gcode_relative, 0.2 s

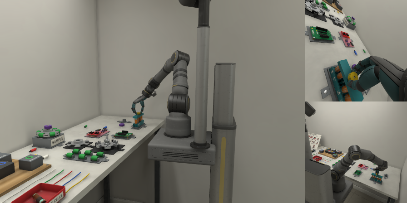R 361 -292 96, 0 0 -100, 93 37 0, 19, tips 12 23 104, 20 53 105, 5 55 105. Base. Camera -117 1267 436, 24 -96 -16, -97 -24 0

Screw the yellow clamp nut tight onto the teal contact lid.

G91 G1 X-0.6 Y0.2 Z0.2 A0.1 B0.2 C-21.2 S4.0
